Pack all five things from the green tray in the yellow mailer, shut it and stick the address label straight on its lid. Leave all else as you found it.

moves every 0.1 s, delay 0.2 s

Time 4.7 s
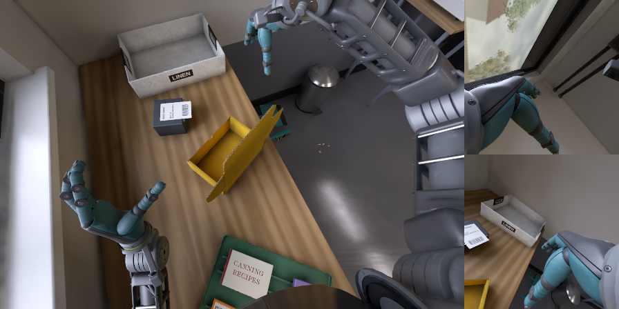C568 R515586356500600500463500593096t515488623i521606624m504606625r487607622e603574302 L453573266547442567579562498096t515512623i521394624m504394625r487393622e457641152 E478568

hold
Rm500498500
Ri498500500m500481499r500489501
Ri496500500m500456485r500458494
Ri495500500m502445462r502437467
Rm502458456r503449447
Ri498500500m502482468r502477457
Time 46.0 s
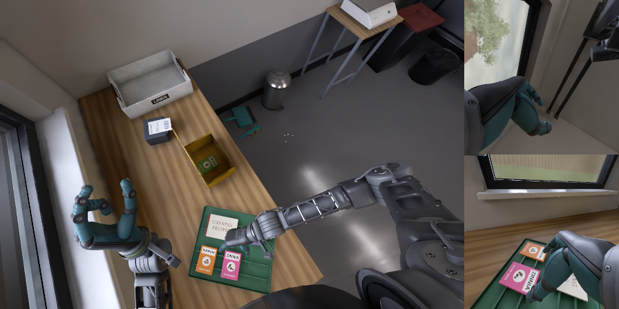C568 R501698228493587451401500514061t515495624i515599626m506543574r490540566e607620277 L448576262516446583558573536025t515481624i516425626m506456574r490460566e463639148 E478568

R498510486
R498514482500501500500
R497518478500502500500
R497521476
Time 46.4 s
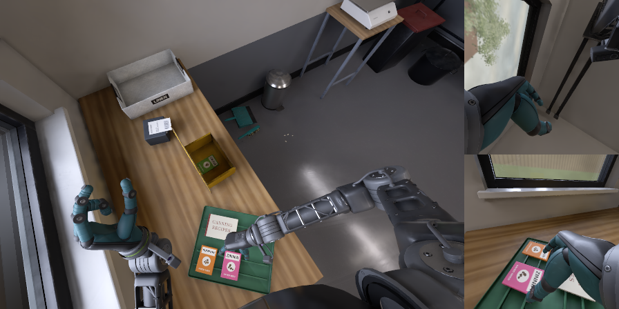C568 R500702223492586450401500515061t515495624i515599626m506543574r490540566e606624273 L448576262516446583558573536025t515481624i516425626m506456574r490460566e463639148 E478568

R498521479500501500500
R498520486
R499517492500501500500
R500514496
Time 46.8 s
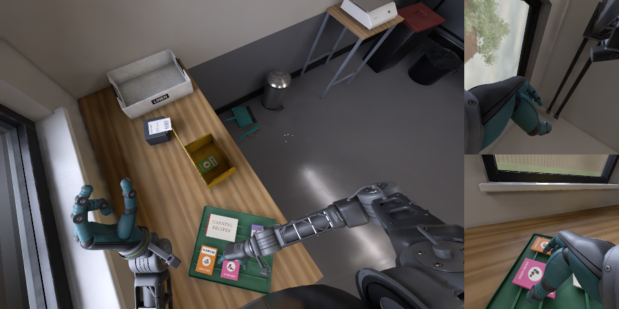C568 R499711215491586450401500517061t515495624i515599626m506543574r490540566e604631264 L448576262516446583558573536025t515481624i516425626m506456574r490460566e463639148 E478568

R500510499
R500506501
R500503500
hold
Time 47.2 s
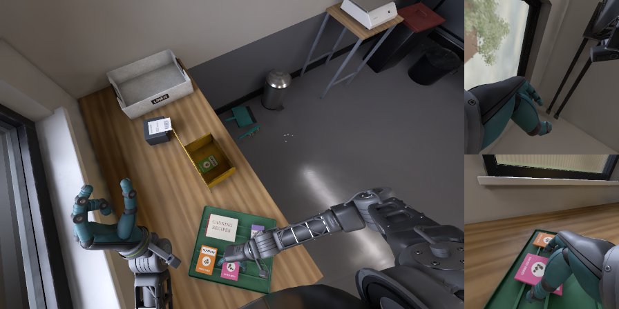C568 R499715214491586450402500518061t515495624i515599626m506543574r490540566e603632263 L448576262516446583558573536025t515481624i516425626m506456574r490460566e463639148 E478568

R500500500
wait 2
R500502500
R500503500
R500504500
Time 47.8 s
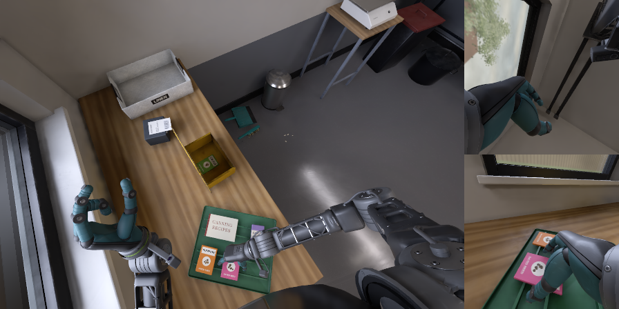C568 R499715214491586450402500518061t515495624i515599626m506543574r490540566e603633262 L448576262516446583558573536025t515481624i516425626m506456574r490460566e463639148 E478568

R500504500
R500504500
R500504500
R500504500
